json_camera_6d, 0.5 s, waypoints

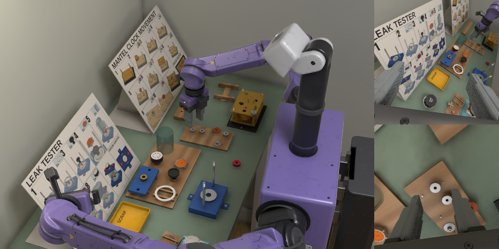R 24 -16 2140, 1 75 66, 70 -47 54, 44. L -264 164 1513, 2 -20 98, 98 -17 -6, 94. Base. Camera 1461, 0 -75 -66
{"right": {"position": [0.024, -0.016, 2.140], "rotation": [-0.716, -0.455, 0.530, 0.698, -0.473, 0.537], "gripper": 0.044}, "left": {"position": [-0.264, 0.164, 1.513], "rotation": [-0.177, -0.966, -0.190, 0.984, -0.169, -0.057], "gripper": 0.094}, "base": [0.000, 0.000, 0.000]}

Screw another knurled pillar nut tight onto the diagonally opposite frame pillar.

{"right": {"position": [0.021, -0.001, 2.156], "rotation": [-0.690, -0.471, 0.550, 0.724, -0.457, 0.517], "gripper": 0.034}, "left": {"position": [-0.264, 0.164, 1.513], "rotation": [-0.177, -0.966, -0.190, 0.984, -0.169, -0.057], "gripper": 0.094}, "base": [0.000, 0.000, 0.000]}
